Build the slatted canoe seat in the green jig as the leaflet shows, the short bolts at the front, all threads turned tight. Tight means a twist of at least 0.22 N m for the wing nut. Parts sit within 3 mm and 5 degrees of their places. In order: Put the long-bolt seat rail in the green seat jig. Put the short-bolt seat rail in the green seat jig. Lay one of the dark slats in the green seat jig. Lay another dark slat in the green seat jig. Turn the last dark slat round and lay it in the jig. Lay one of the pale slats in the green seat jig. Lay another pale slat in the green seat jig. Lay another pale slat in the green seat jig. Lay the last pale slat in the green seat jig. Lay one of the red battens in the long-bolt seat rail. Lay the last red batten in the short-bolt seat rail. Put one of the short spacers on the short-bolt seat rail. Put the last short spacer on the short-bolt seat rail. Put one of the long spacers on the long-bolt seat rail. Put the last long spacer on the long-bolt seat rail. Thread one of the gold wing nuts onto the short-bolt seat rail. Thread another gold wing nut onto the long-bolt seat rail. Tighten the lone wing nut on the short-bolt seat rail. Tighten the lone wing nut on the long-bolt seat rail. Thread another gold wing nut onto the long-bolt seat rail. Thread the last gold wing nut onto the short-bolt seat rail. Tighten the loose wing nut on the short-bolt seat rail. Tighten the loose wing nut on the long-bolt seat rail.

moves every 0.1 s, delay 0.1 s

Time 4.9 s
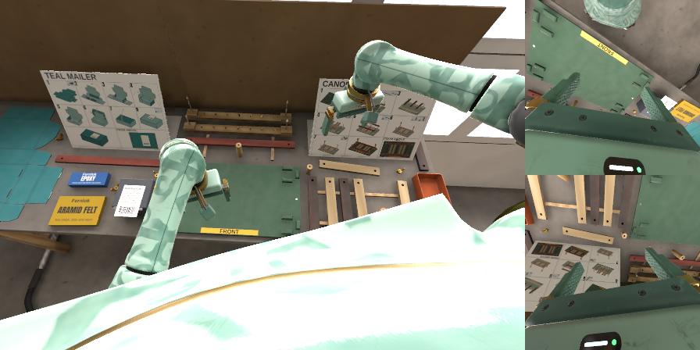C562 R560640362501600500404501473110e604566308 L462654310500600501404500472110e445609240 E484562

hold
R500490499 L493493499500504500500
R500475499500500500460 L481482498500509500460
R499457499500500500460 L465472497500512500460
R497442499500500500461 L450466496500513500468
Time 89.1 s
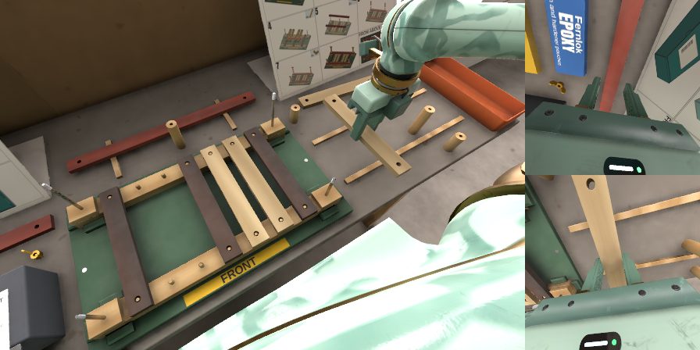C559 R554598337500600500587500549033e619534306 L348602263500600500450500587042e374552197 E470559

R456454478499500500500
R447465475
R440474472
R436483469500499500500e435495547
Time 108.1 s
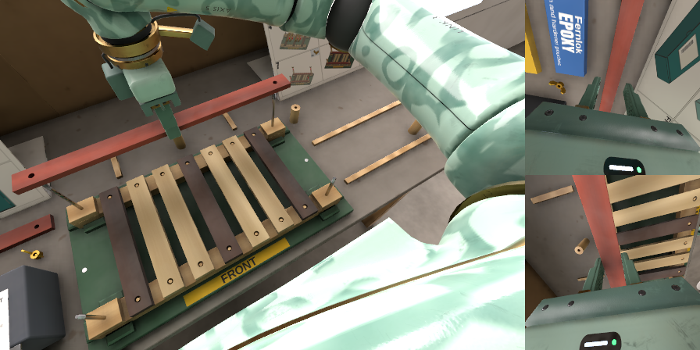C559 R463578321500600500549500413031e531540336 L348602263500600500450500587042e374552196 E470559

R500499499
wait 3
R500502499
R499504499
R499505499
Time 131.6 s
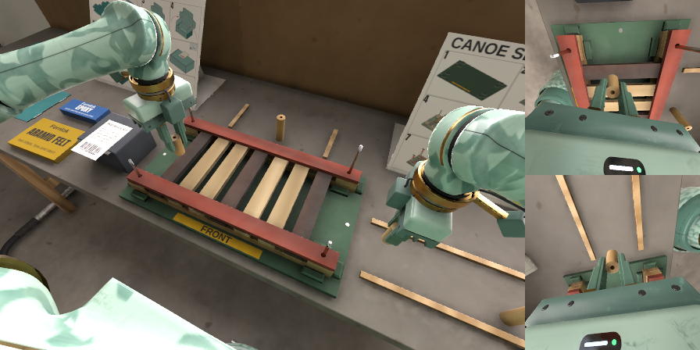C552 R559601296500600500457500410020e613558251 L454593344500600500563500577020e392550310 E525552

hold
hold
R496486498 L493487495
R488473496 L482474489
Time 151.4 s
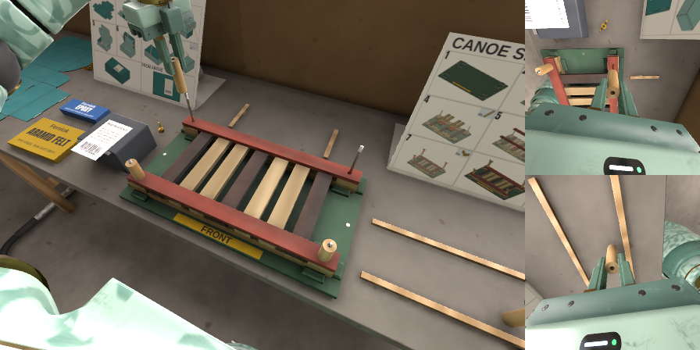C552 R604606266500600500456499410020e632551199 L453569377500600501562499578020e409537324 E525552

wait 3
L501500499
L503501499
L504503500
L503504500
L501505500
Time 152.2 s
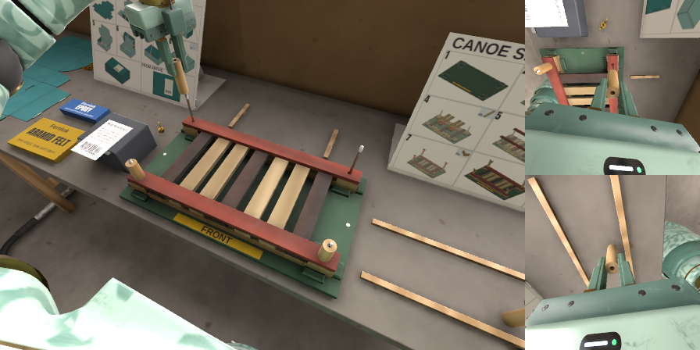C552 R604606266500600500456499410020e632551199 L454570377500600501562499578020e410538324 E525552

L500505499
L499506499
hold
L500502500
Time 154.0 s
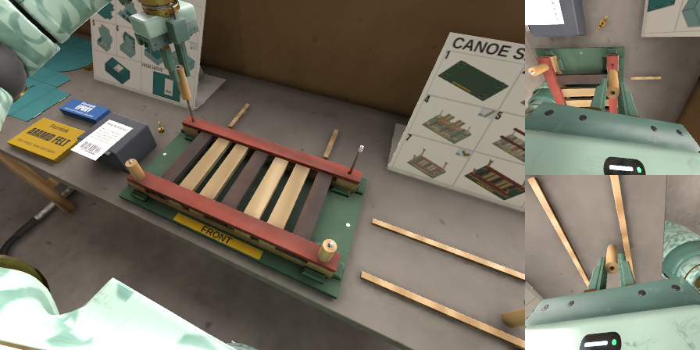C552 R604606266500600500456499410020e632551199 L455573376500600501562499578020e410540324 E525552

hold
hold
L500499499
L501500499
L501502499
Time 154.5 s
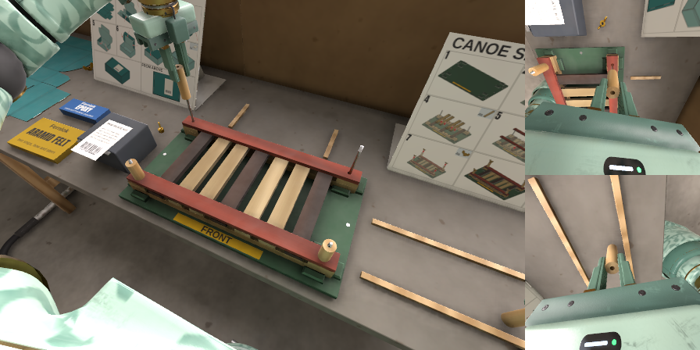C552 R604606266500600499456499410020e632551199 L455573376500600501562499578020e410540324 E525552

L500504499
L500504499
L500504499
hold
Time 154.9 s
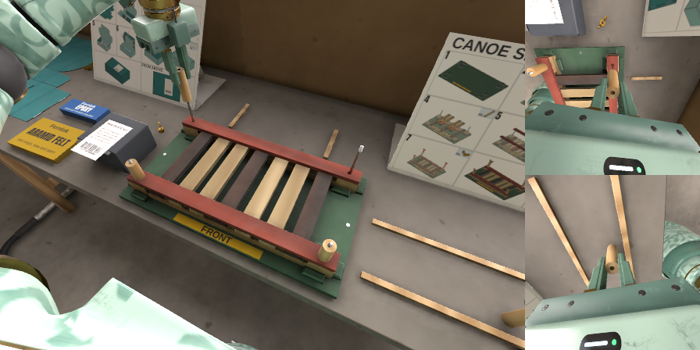C552 R604606266500600499456499410020e632551199 L455574376500600501562499578020e410540324 E525552

hold
hold
L499510500
L499520500499500500500
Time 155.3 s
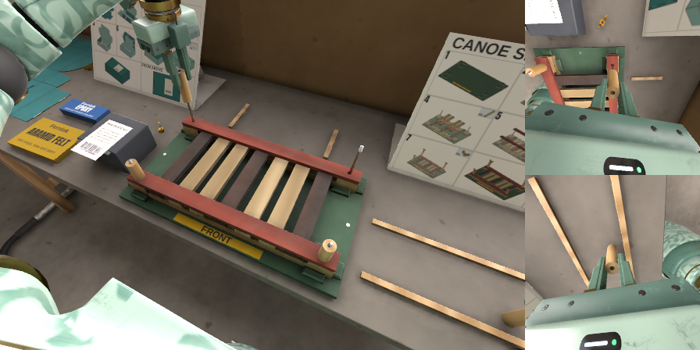C552 R604606266500600500456499410020e632551199 L455575376500600501562499578020e409541324 E525552

L499525499
L500524499
L500524499
L500522499
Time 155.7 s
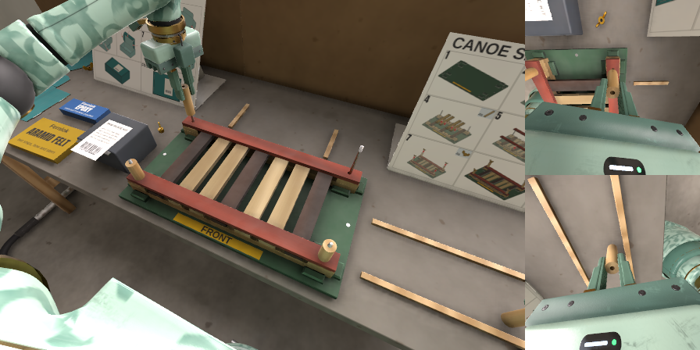C552 R604606266500600499456499410020e632551199 L455586376500600501562499578020e409546323 E525552

L500516499
L500508499
hold
hold
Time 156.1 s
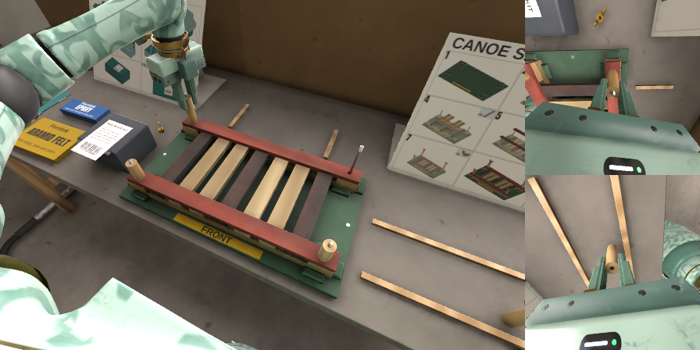C552 R604606266500600500456499410020e632551199 L455591376500600501562499578020e409549322 E525552

L500501500
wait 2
R497485503 L500501499500500500515
R493471509 L500500499
R482463522 L499499500
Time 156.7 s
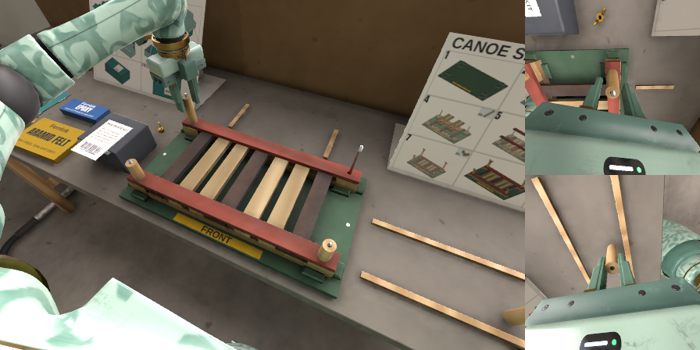C552 R603602267500600500456500410020e632551200 L455591376500600501562500578035e409549322 E525552

R471463535 L499496500
R464467545 L500485500
R461472549 L498471500
R460476549 L492455501
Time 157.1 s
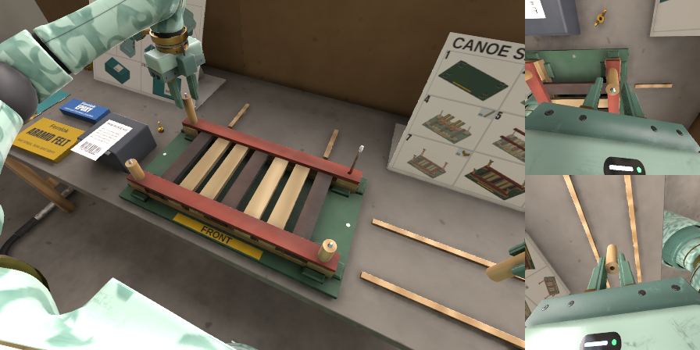C552 R591587282500600499456499410020e631548220 L455587376500600501562499578035e409548322 E525552

R459477549 L483447502500498500500
R458478550 L465459503500489500500
R458479550e464487555 L449481504500479500493
R458480551 L439504505500475500500
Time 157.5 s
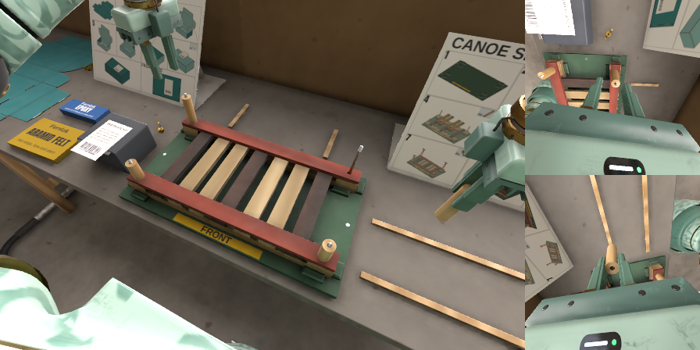C552 R574578303500600499456499410020e620540247 L444570377500600501554499584035e406538322 E525552

R458480551 L439518505500476500500
R459481550 L441527504499477500500
R461483547 L443531504499478500500
R470491537e457497527 L445534504500480500500
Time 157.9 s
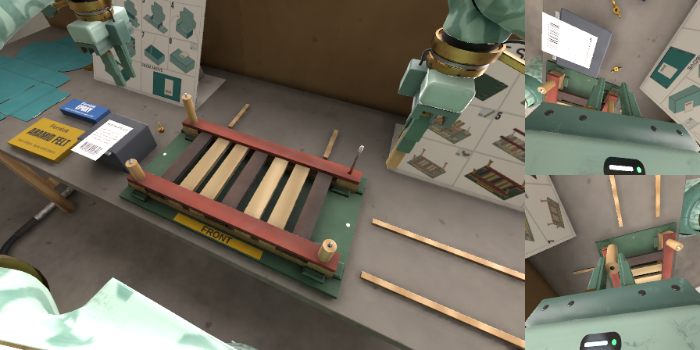C552 R557570324500600499456499410020e601533267 L419578379500600500521500598028e395539314 E525552

R480499526501501501500 L447537504500481501500
R491505513501501501500 L450540503500481501500
R498506505 L456540503500482501500
R500505500 L468535502501486501500
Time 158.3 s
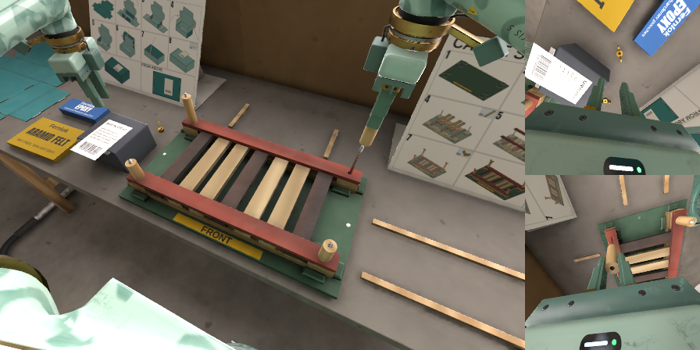C552 R549569333500600499455499411020e587532275 L397594381500600499493501600028e391543310 E525552

L483527501501491500500
L494515500501495500500
L499505500
hold
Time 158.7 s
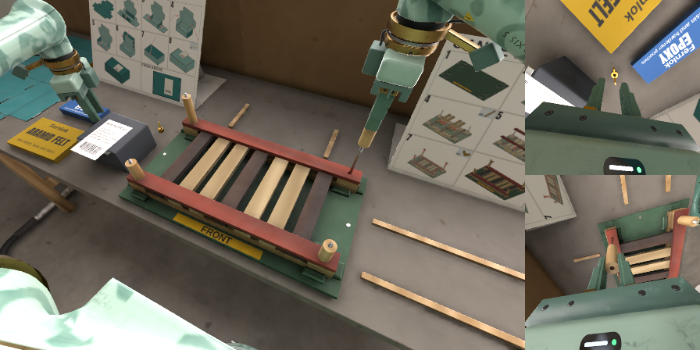C552 R549570334500600500455500411020e587533275 L390604381500600500481500598028e391546309 E525552

hold
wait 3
R501499499
hold
hold
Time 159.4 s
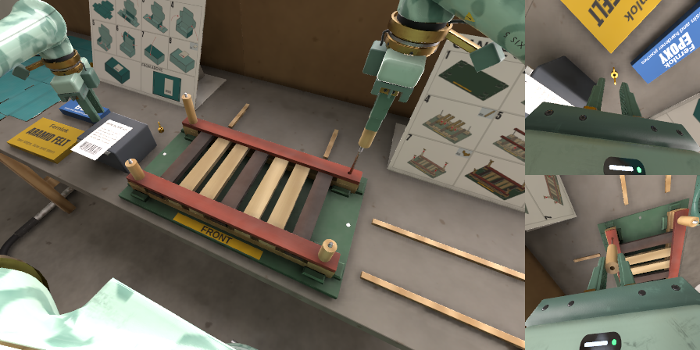C552 R550570334500600500455500411020e587533275 L390604381500600500481500598028e391546309 E525552

hold
R500500500
R499501500
R499503500
R499504500
R500505500
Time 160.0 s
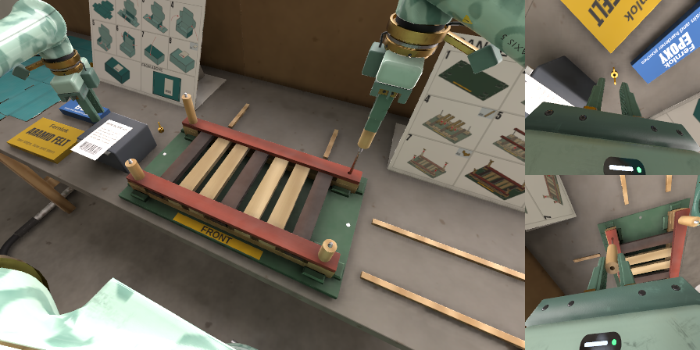C552 R549571334500600500455500411020e587534275 L390604381500600500481500598028e391546309 E525552

R500506499
R500507499
R500506499
R500504499
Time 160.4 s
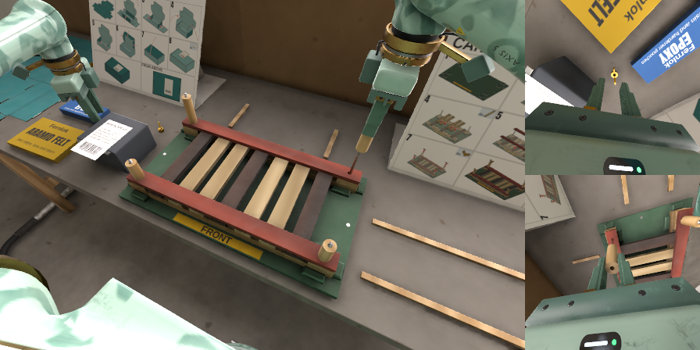C552 R549574334500600500455500411020e587536275 L390604381500600500481500598028e390546309 E525552

R500504499
R500505500
R500506500
R500505499
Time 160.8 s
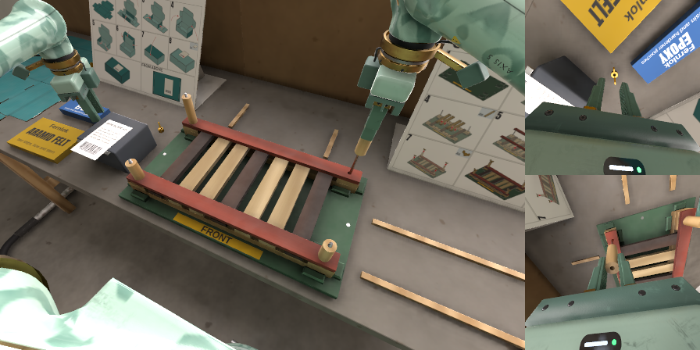C552 R549576334500600500455499411020e588537275 L390604381500600500481500598028e391546309 E525552

R500505499
R500504499
hold
hold
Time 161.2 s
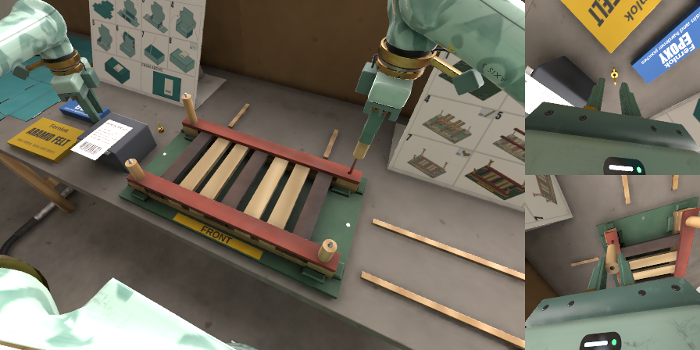C552 R549578334500600500455500411020e588539275 L390604381500600500481500598028e390546309 E525552

hold
R500513500
R500526500
R500532500
R500530499
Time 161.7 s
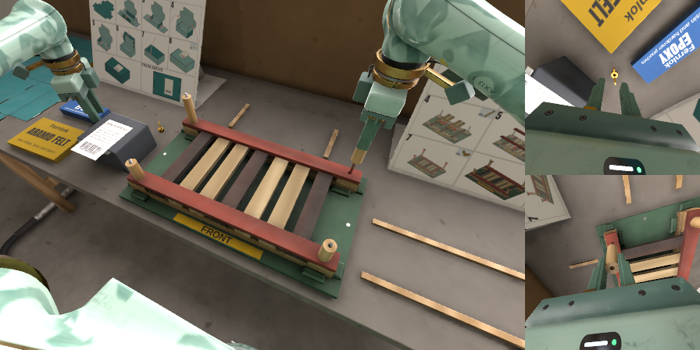C552 R549583334500600499455499411020e588543275 L390604381500600500481500598028e391546309 E525552

R500521499
R500510500
R500502500
hold
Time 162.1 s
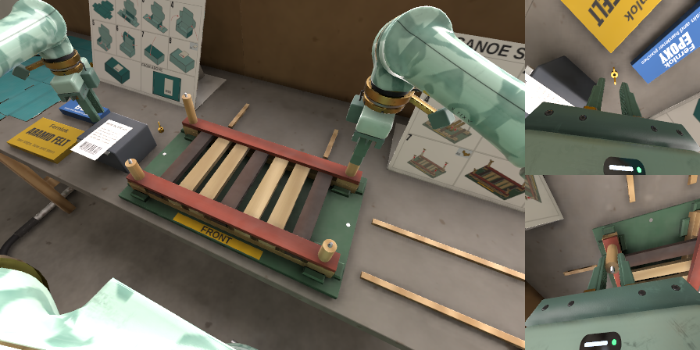C552 R549592334500600500455500410020e588549274 L390604381500600500481500598028e390546309 E525552

hold
R500501500500501501515 L499512501500504500500
L498523502500507500500
R500500500500500500500 L499528502500506500500
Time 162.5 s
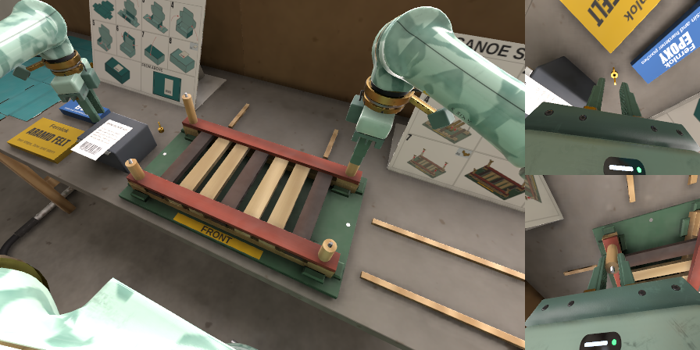C552 R549592334500600500455500411027e588549274 L390605382500600500483500599028e391547310 E525552

R500495499 L500524501
R500482498 L499514500500500500500
R501467498
R506449495
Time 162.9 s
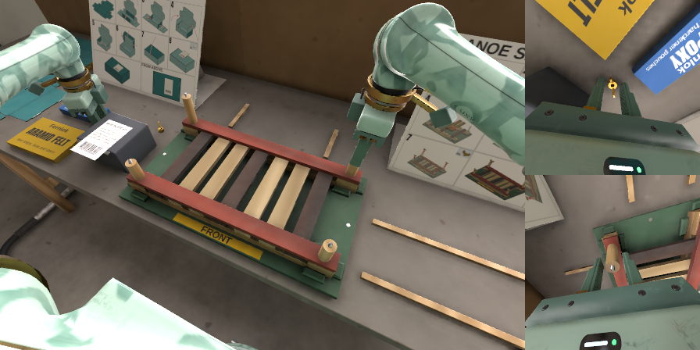C552 R549590334500600500455500411035e588547274 L389615382500600500488500599028e393550311 E525552

R514440488 L500499499
R528450476
R542470464500500500493e543483472
R551493457
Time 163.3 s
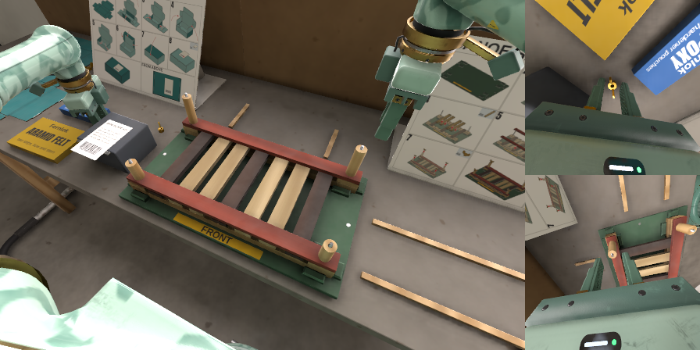C552 R555568329500600500455500411035e595532271 L390615382500600500488500599028e394551311 E525552

R554510455
R552523455
R548527458e538525452
R539525466
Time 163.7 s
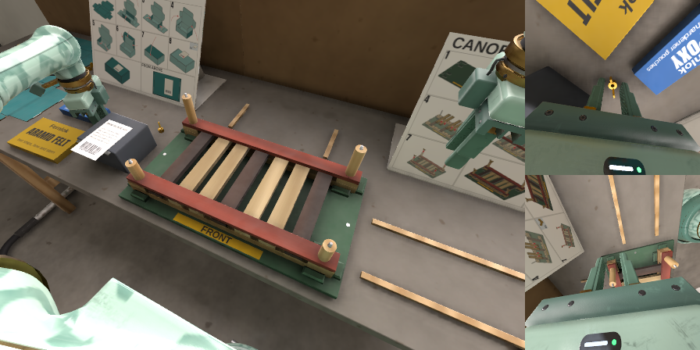C552 R576570311499600501455501411028e616535253 L390615382500600500488500599028e393551311 E525552

R528519476
R514511487
R505504495
hold
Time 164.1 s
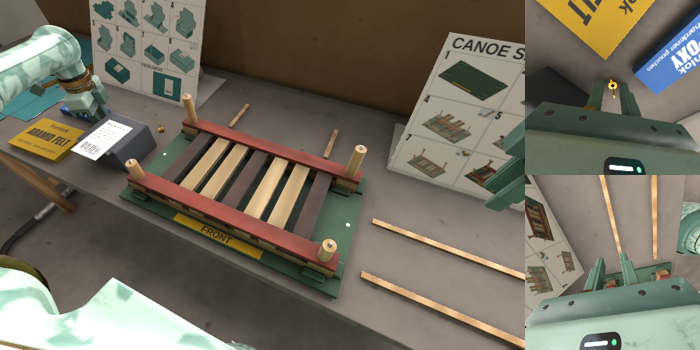C552 R588579301499600500455500411028e624542241 L389615382500600500488500599028e393551311 E525552

hold
hold
L500502499
L500504499
L500505500
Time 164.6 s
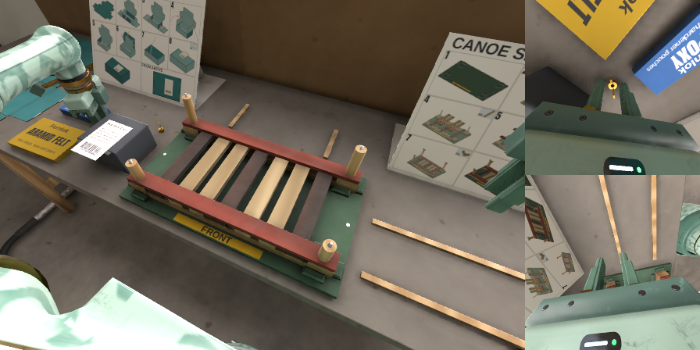C552 R589579301499600500455500411028e624542240 L389616382500600500488500599028e393551311 E525552

L500505500
L500499499
hold
hold
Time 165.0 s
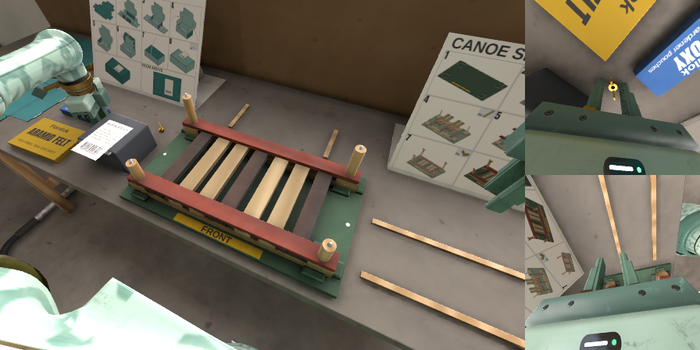C552 R589579301499600500455500411028e624542241 L390617382500600500488500599028e393551311 E525552

hold
hold
L500500500
L500500500500500500472
hold
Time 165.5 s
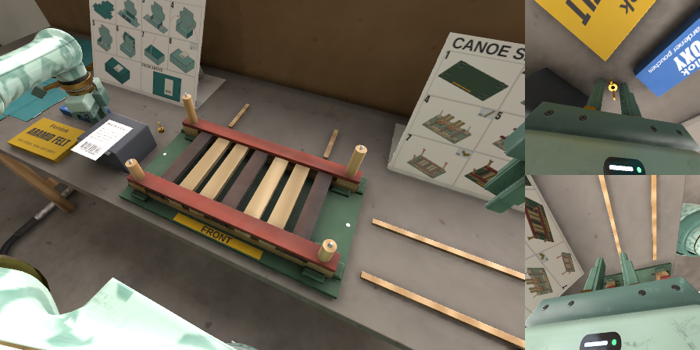C552 R589579301499600500455500411028e624542240 L390617382500600500488500599027e394551311 E525552

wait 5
L500500500
hold
hold
hold
hold
E488500
E463500
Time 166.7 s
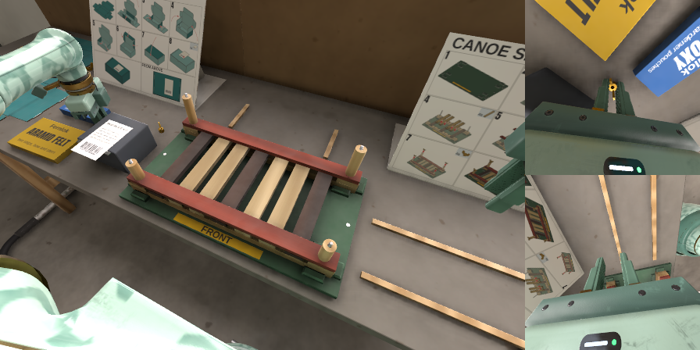C552 R589579301499600500455500411028e624542241 L389617382500600500488500599013e394551311 E525552

E436500
E423500
E433500
hold
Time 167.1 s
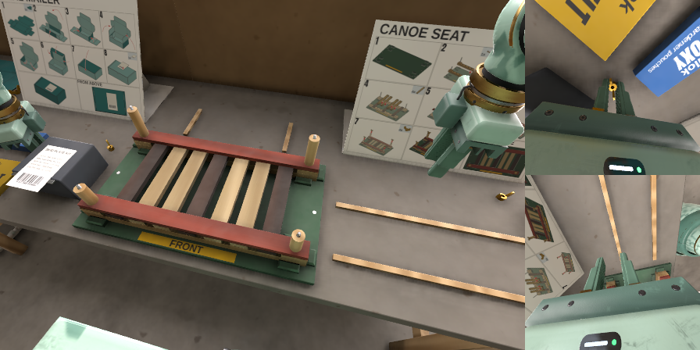C552 R569579320499600500478500402028e618542270 L356617351500600500464500593013e377551283 E511552

hold
hold
hold
hold
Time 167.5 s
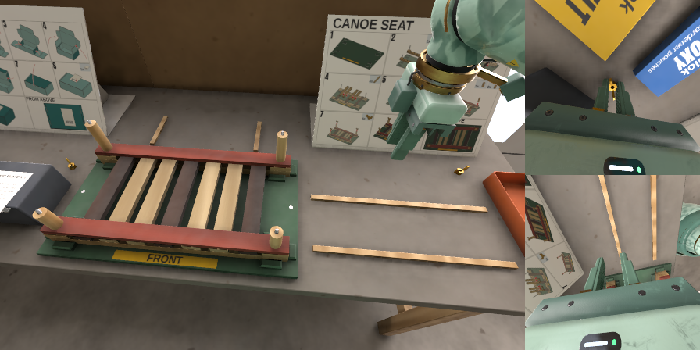C552 R560579326499600500488500401028e614542282 L345617335500600500455500589013e373551270 E505552

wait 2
R513505503 L500484499
R528512508 L502466498
R543518512500501500500 L512449493500496500500
R553522515 L523443487500490500500
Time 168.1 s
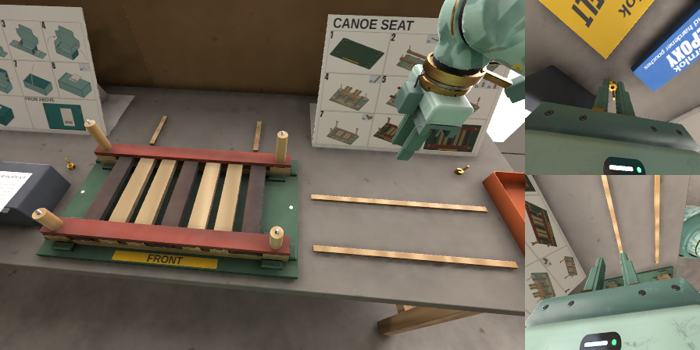C552 R565581328499600499488499401028e616544280 L345610335500600500455500589013e372549268 E505552

R558525517 L536449479500480500500
R558525517501501500500 L548460472499471500500
R558525517 L556472468499467499500
R559525517e501518492 L559480466499466499500
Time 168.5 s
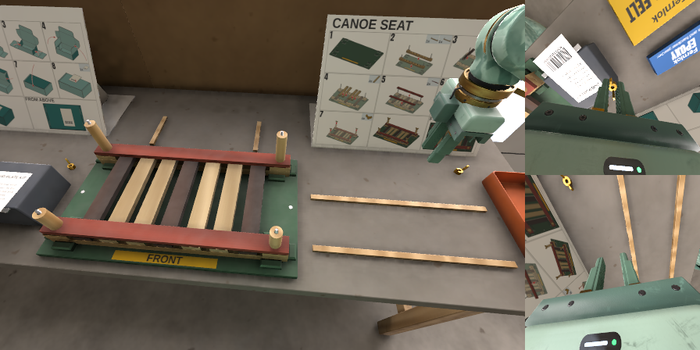C552 R588591335499600499487499401028e621551273 L359590327499600501433499574013e366540255 E505552

R559526517500501499500 L561488465499466499500
R555525516 L562494464499467499500
R544519513501501499500 L561500465500470499500
R530513509 L558505466500473499500
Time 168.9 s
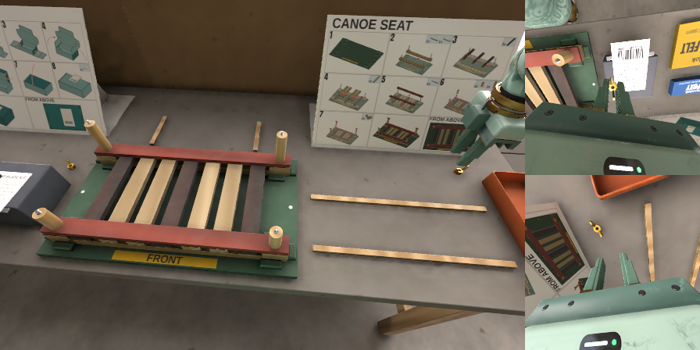C552 R612602342499600499486498401028e620557272 L384584313499600501406498534013e363535244 E505552

R516506505 L545509474499477499500
L529511483499481498500
L514508492500489498500
L505503496500496499500
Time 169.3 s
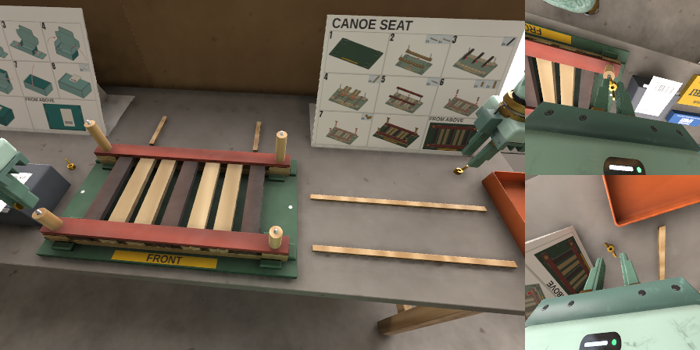C552 R620605344499600499486499401028e618558273 L403587303499600500400499501013e363534243 E505552

hold
R500500500
hold
L500500500
hold
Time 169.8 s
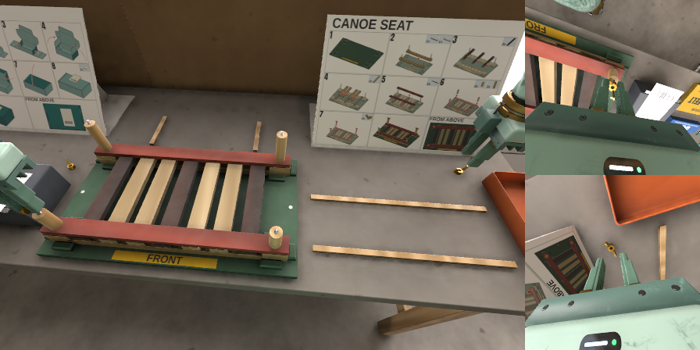C552 R620605345500600500486500401028e618558273 L404588302500600500400500498013e363534243 E505552

hold
hold
L500500500
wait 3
R502512499500499500500
R504523499500498500500
R504528499
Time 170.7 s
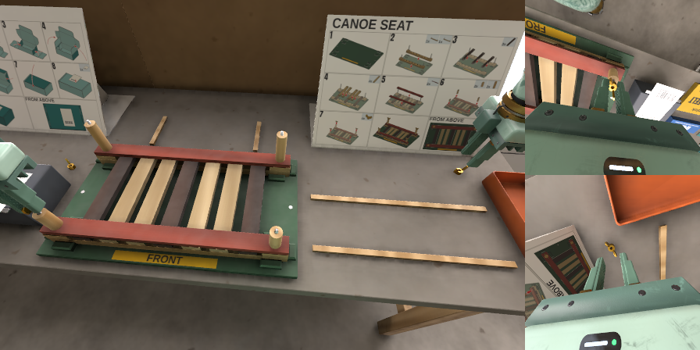C552 R621607345500600500486500401028e618559273 L404589302500600500400500498013e363534243 E505552

R503524499
R501514499
hold
R499500500
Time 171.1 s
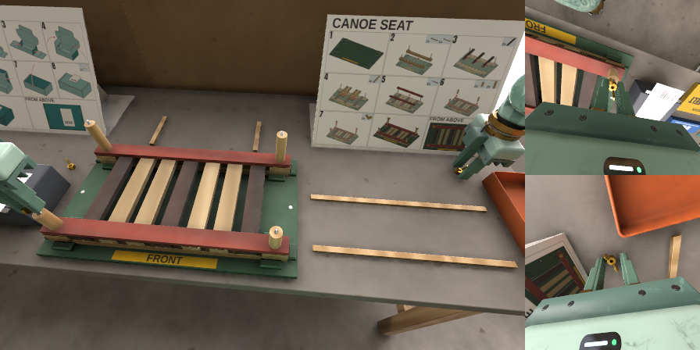C552 R622617344500600499488499401028e617563272 L404588302500600500400500498013e363534243 E505552

hold
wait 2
R500500500
R500502500
R500504500
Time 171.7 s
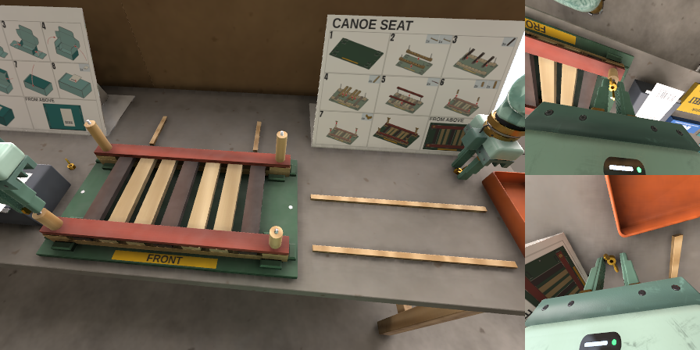C552 R622617344500600500487500401028e616563273 L404589302500600500400500498013e363534243 E505552

R500505500
R500506500
R500500499
hold
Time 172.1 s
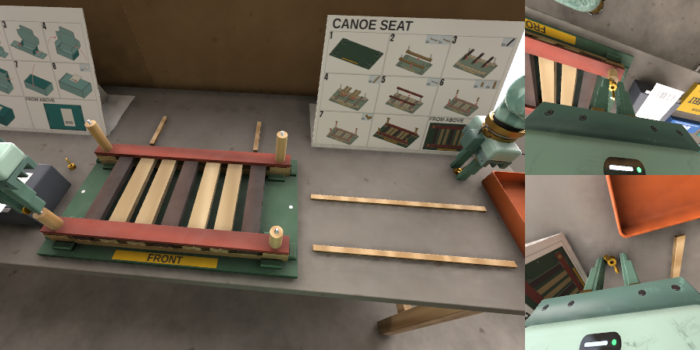C552 R622618345500600500487500401028e616564273 L404589302500600500400500498013e363534243 E505552

hold
hold
hold
hold
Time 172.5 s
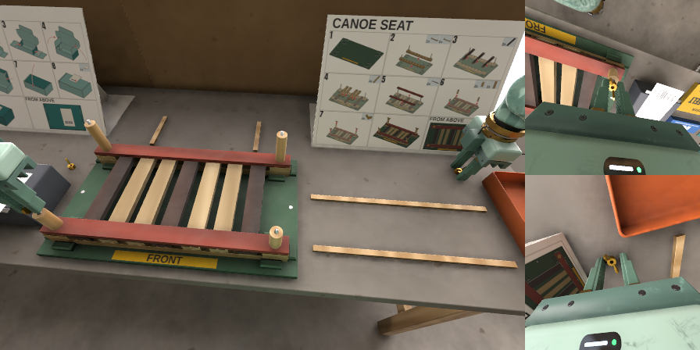C552 R622618345500600500488500401028e616564273 L404589302500600500400500498013e363534243 E505552

R501500500500500500472
hold
R500500500
hold
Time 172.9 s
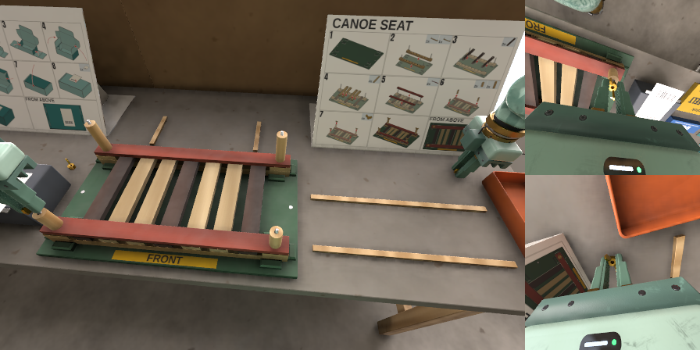C552 R622618345500600500487500401013e616564273 L404589302500600500400500498013e363534243 E505552

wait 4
R496485500500498500500
R488469500500494500500
R469458499501481500500
R451459499500468500500
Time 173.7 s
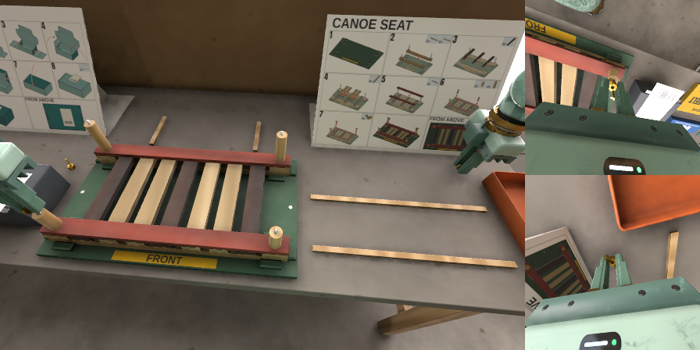C552 R619612345500600500491500400013e617562272 L404588302500600500400500498013e363534243 E505552

R440463499500465500500
R435469499499467500500
R432474499500465500500
R430477499500460501500
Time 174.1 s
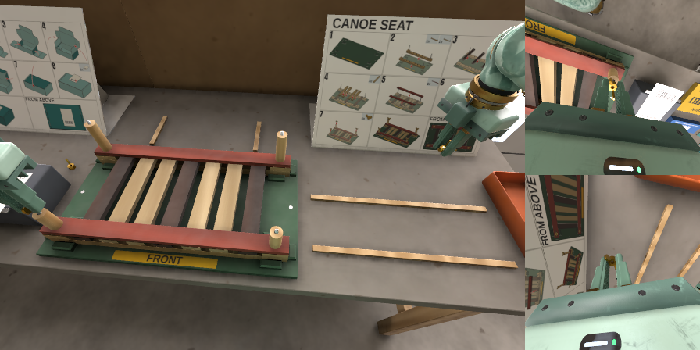C552 R597597344500600500536500407013e615558276 L404589302500600500400500498013e363534243 E505552

R429479499500459501500
R429481499500460500500
R429484499500462500500
R429486499500464500500
